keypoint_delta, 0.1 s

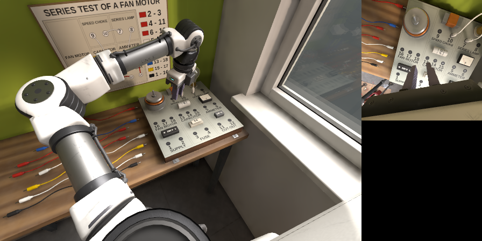R -13 392 497, -16 98 11, 55 -1 83, 24. Base. Camera 567, 0 74 68, 100 0 0

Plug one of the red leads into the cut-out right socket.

R424516491545503470528504479 B500500500
